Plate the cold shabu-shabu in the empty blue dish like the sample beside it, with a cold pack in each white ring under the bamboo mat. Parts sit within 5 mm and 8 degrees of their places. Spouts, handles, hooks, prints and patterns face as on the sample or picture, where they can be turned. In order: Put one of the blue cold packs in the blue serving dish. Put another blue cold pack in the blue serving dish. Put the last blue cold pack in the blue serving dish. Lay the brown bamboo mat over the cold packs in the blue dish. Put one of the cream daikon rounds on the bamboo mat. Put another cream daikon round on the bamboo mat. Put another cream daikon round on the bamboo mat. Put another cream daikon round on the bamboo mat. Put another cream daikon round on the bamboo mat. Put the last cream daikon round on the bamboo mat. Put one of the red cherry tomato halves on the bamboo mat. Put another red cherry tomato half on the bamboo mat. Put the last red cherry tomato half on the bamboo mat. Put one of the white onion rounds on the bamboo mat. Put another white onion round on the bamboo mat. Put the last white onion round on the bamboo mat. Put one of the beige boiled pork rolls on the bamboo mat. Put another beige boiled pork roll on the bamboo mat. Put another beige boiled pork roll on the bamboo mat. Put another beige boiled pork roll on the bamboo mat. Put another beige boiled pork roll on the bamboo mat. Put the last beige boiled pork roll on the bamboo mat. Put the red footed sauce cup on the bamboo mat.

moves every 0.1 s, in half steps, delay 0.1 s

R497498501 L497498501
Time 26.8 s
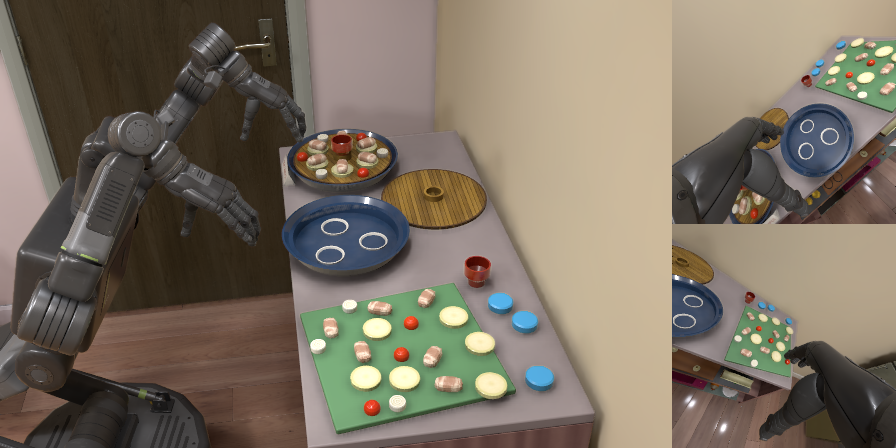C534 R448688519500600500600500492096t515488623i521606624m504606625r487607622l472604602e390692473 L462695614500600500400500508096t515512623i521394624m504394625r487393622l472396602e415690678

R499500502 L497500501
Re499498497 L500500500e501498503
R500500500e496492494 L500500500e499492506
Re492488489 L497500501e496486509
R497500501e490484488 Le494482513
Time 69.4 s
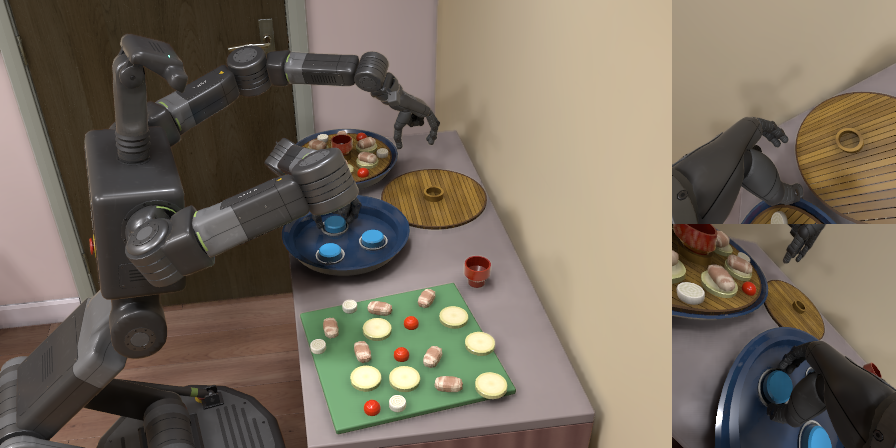C534 R492755620499600500594501534057t515511625i524583626m507584625r490543557l478541551e492679541 L544736670499600499404499471066t515494624i524414625m506412625r490460566l479461560e444691688

R504422473t500498500r500498506l501498504 L531530406t500497500i500502500r500500499e545512437
R511414452r500499505l500499505 L526542421500502500500t500501500i500499500m500502500r500500501l500500501e537524445
R519426427 L521550441500502500500e529526454
R524446407500502500500 L512548463i500499500e518528473
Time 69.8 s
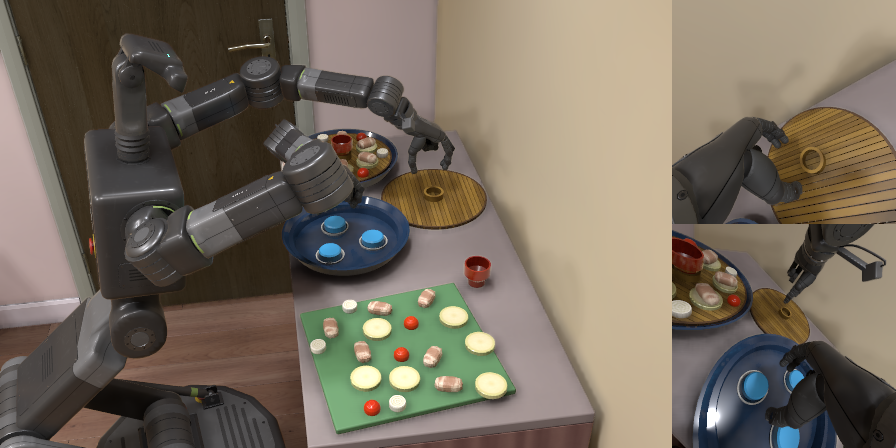C534 R495738611500600500594500534064t515507625i524586626m507586625r490540565l478539558e488670527 L552745651499600500404499474062t515491624i524415625m506414625r490460566l479461560e454694673

R527472397r500500501 L504536482e509522487
R528488391 L501520494r500500499
R528496391
R528498391498502499500
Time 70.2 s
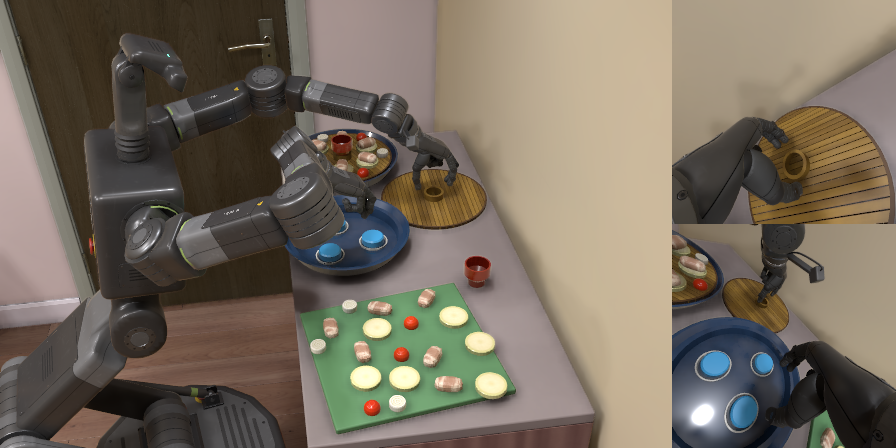C534 R501735588499600501594500533064t515507625i524586626m507586625r490540566l478539559e484673501 L552751648500600500403500474062t515492624i524415625m506415625r490460566l479461560e455697672

R528498391l501500500
R528498391e445540394
R527498393500502500500
R528500391
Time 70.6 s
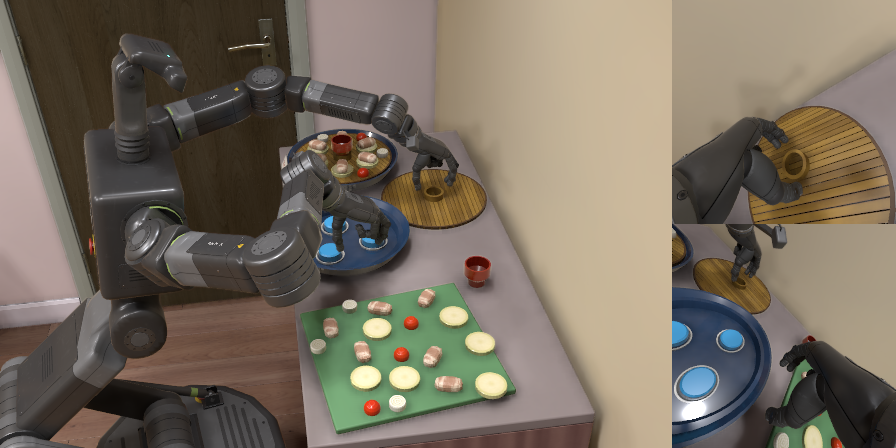C534 R508735565500600501595500532064t515507625i524586626m507586625r490541566l479539559e472682478 L552751648500600500403500474062t515492624i524415625m506415625r490460566l479461560e455697672

R528502391
R528508395
R522516411498502499500
R515522434
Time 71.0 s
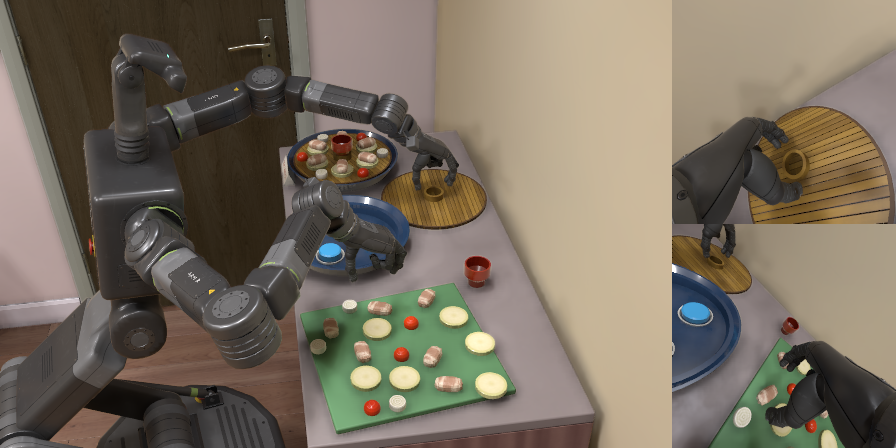C534 R513736545500600501595500532064t515507625i524586626m507586625r490541566l479539559e461693465 L552751648500600500403500474062t515492624i524415625m506415625r490460566l479461560e455697672

R508524462 L496500503
R503518486
R499508497
hold
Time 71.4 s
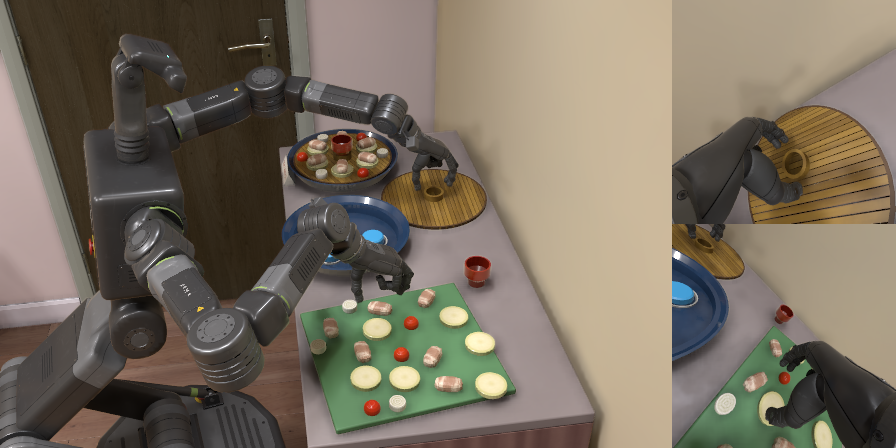C534 R515741538500600500595500531064t515507625i524586626m507586625r490541566l479539559e455699460 L552751648500600500403500474062t515492624i524415625m506415625r490460566l479461560e455697672

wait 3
R499496502
L497498501
L499508502
L499522502
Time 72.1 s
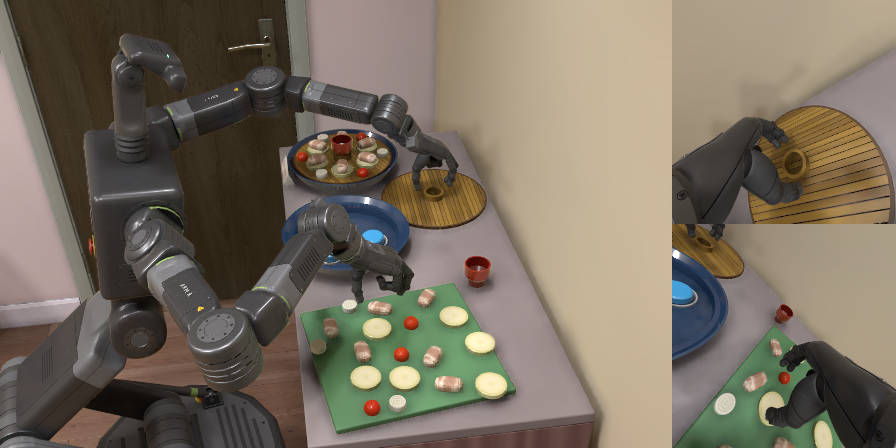C534 R515741538500600500595500531064t515507625i524586626m507586625r490541566l479539559e455699460 L552751648500600500403500474062t515492624i524415625m506415625r490460566l479461560e455698672

L498528504
L498524504
L498512504
L497504501
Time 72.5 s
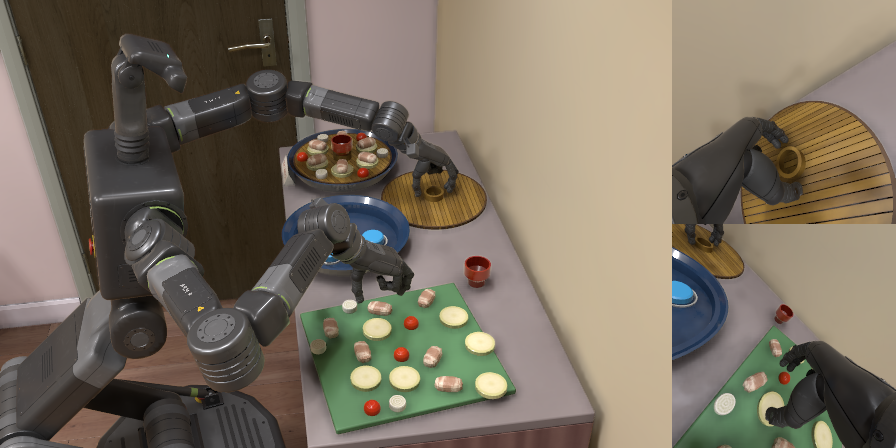C534 R515741538500600500595500531064t515507625i524586626m507586625r490541566l479539559e455699460 L553756649500600500403500474062t515492624i524415625m506415625r490460566l479461560e455701672

hold
hold
R497498501
Lt500495500i500505500m500505500
Lt500489500i500511500m500511500
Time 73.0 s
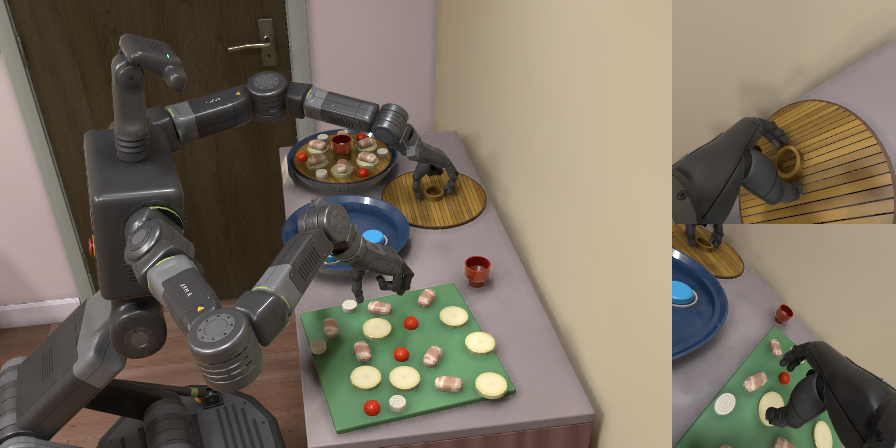C534 R515741538500600500595500531064t515507625i524586626m507586625r490541566l479539559e455699460 L553757649500600500403500474060t515491624i524415625m506416625r490460566l479461560e455701672

Lt500488500i500512500m500512500
Lt500489500i500511500m500511500
Lt500502500i500501500m501500500
Lt500495499i499502499m500502499l500500499
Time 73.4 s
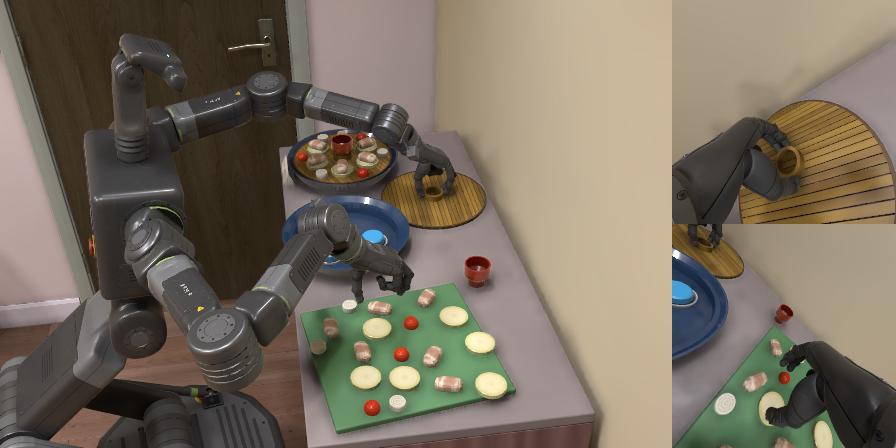C534 R515741538500600500595500531064t515507625i524586626m507586625r490541566l479539559e455699460 L553757649500600500403500474042t515483625i524426626m506426626r490460566l479461560e455701672

Lt501486498i499505499m500506498r500500497l500500497
Lt501479496i499509498m499509497l501500497
L497492501r500500497
L499480502t501479495i499511498m500511497r500500497l501499497
L501470503
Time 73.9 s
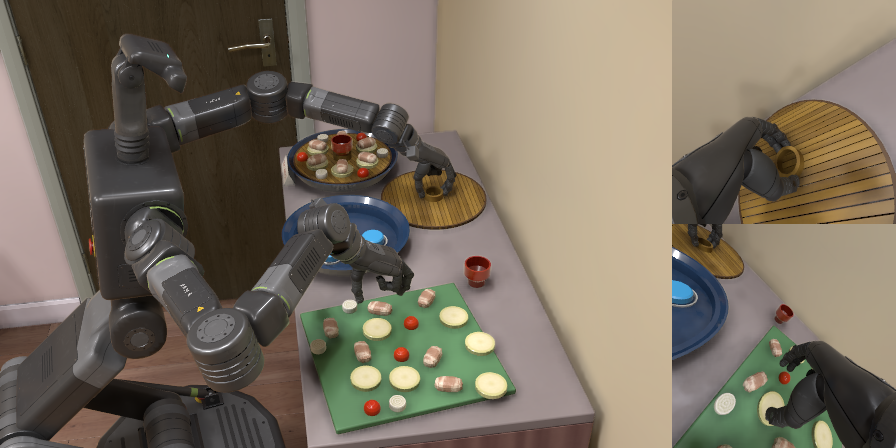C534 R515741538500600500595500531064t515507625i524586626m507586625r490541566l479539559e455699460 L553757648500600500403500474041t515481624i524426625m506425625r490460563l479461557e455701672

L502464501r500500497
L500464500r500500497l500500498
L500464500
L502462501r500499498l500500498
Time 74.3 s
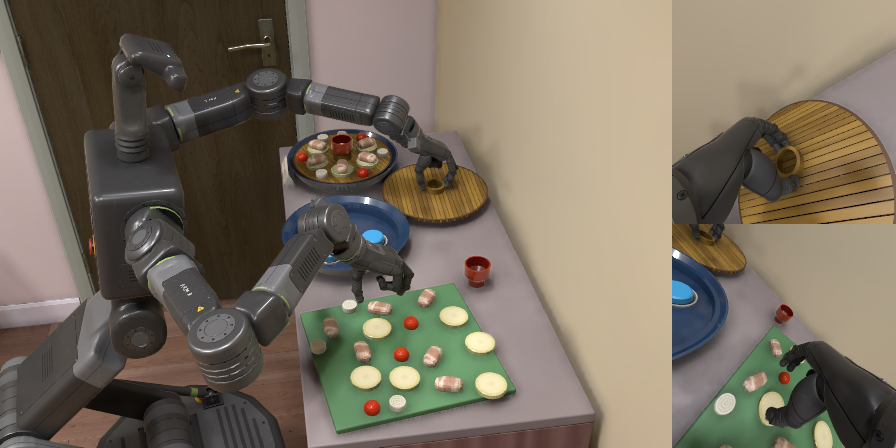C534 R515741538500600500595500531064t515507625i524586626m507586625r490541566l479539559e455699460 L553750649500600500403500474040t515481624i524426625m506425625r490460559l479460554e455698671

L502452501
L500452500
L497470501t502480496r499499499l500499499
hold
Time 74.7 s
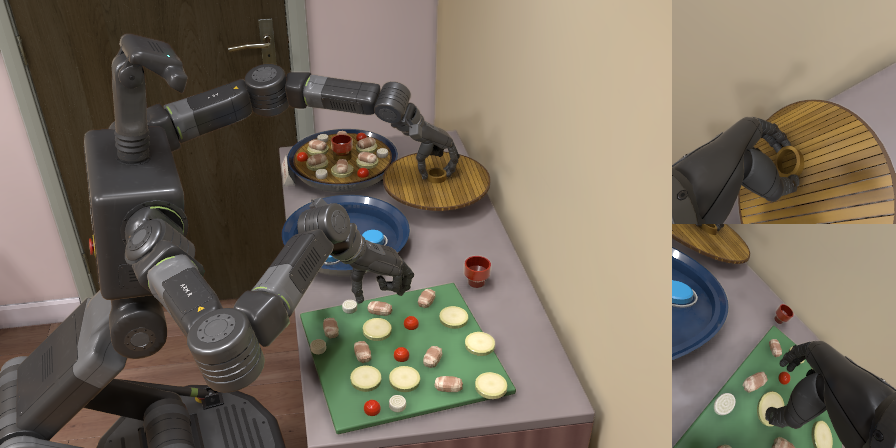C534 R515741538500600500595500531064t515507625i524586626m507586625r490541566l479539559e455699460 L554742648500600500403500474040t515481624i524426625m506425625r490459558l479460552e455695670

hold
Lr500499499l500499499
hold
L497496501
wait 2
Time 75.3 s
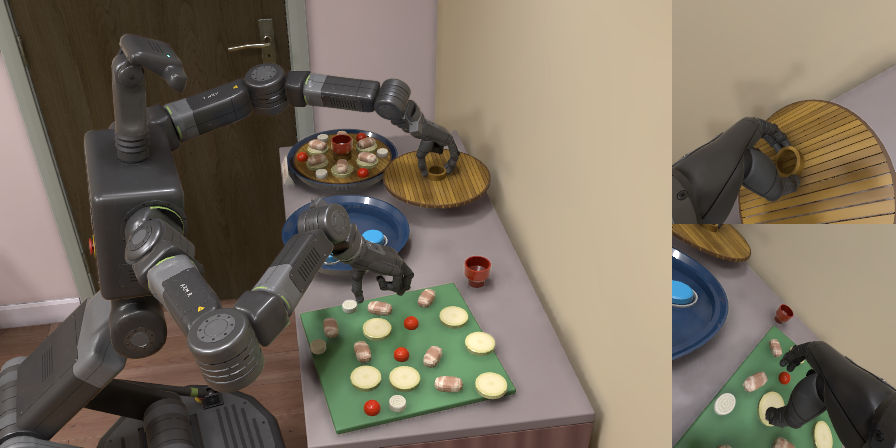C534 R515741538500600500595500531064t515507625i524586626m507586625r490541566l479539559e455699460 L554742649500600500404500474040t516481624i524426625m506426625r490458556l478458551e456695669

L487490494e496490504
L474482485500502500500e491480513
L452480467500504500500e481476529
L432484453500506500500e476470535
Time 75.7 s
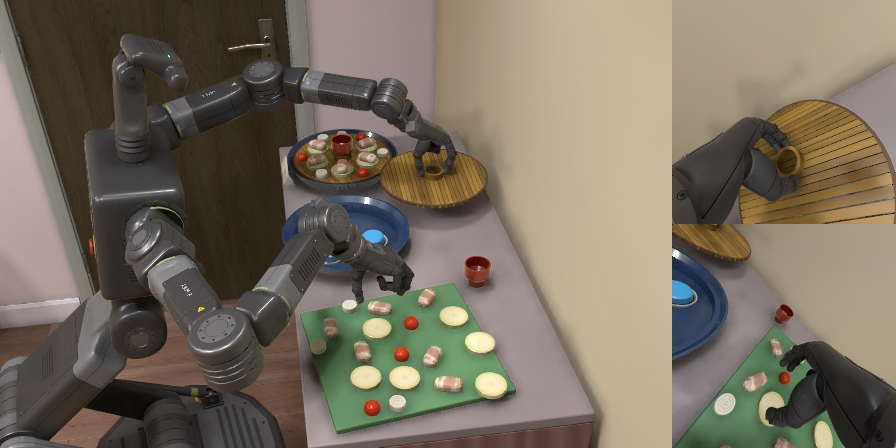C534 R515741538500600500595500531064t515507625i524586626m507586625r490541566l479539559e455699460 L549740645500600500403500475040t516481624i524426625m506426625r490458556l478458551e453691673

L419488442500508500500
L416492440500508500500
L415496437499508502500
L415496437499508502500e484478514
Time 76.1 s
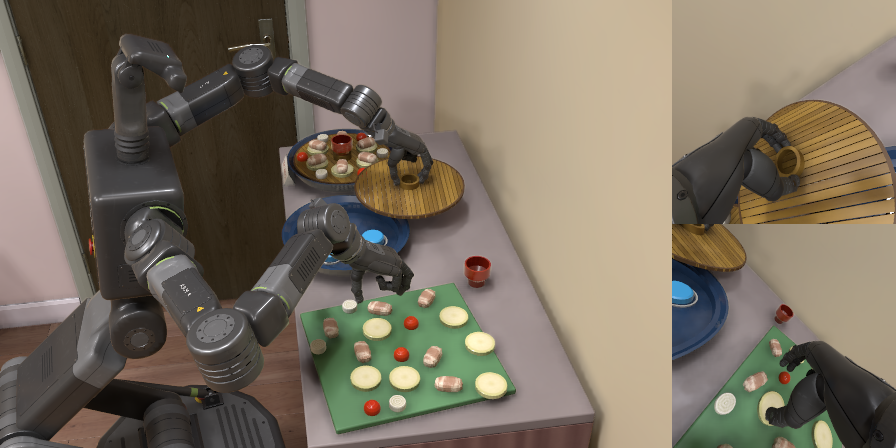C534 R515741538500600500595500531064t515507625i524586626m507586625r490541566l479539559e455699460 L532739632500600500402500481040t516481624i524426625m506426625r490458556l478458551e448686680

L415496437500508500500e487478509
L413496437500508500500e491482504
Re499494502 L415496437499508502500e496484498
L418500441499508502500e501486494
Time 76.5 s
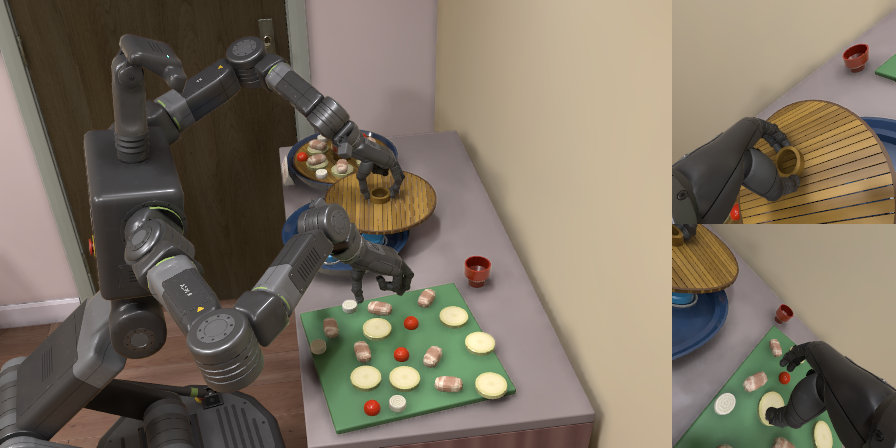C534 R515741538500600500595500531064t515507625i524586626m507586625r490541566l479539559e455699460 L515739619500600500401500486040t516481624i524426625m506426625r490458556l478458551e446682681

R499494502500500500500 L423504444e501484489
R497498501 L427516450499506502500e505490485
L447518462e510500485
L469520478500504500500e509506491
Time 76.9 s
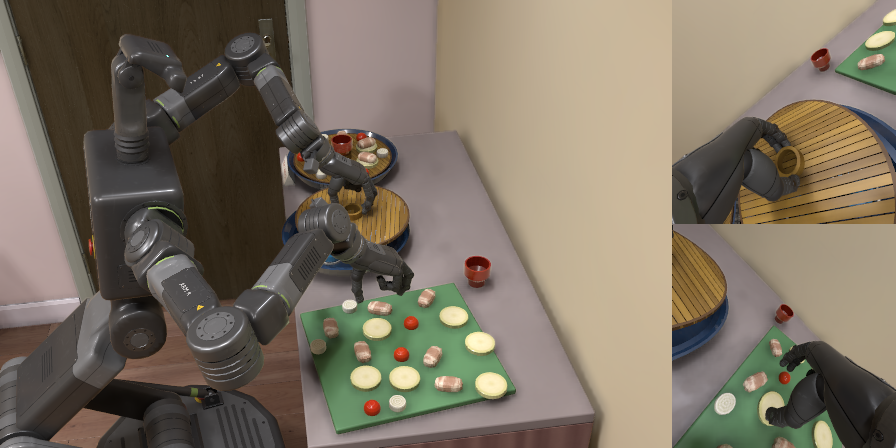C534 R515741538500600500595500531064t515507625i524586626m507586625r490541566l479539559e455699460 L502741609500600500400500490040t516481624i524426625m506426625r490458556l478458551e446680680

L485514490500502500500
L492510498
hold
hold
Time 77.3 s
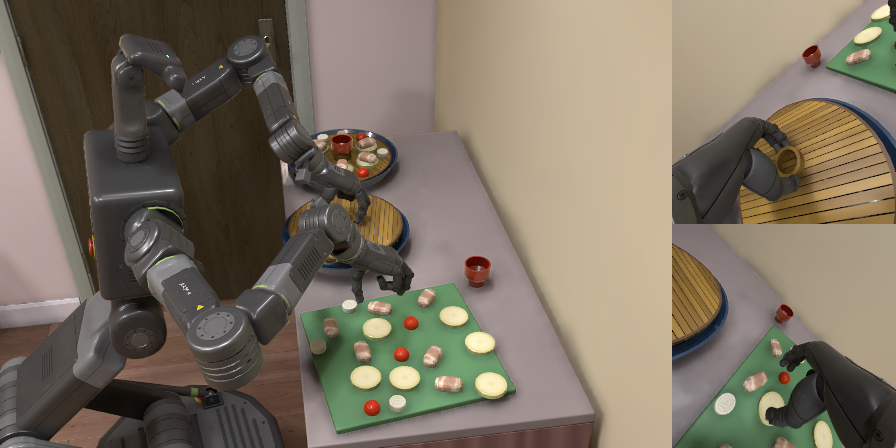C534 R515741538500600500595500531064t515507625i524586626m507586625r490541566l479539559e455698460 L499745607500600500400500491040t516481624i524426625m506426625r490458556l478458551e447681678

hold
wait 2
L497506501
L497514501
L497518501
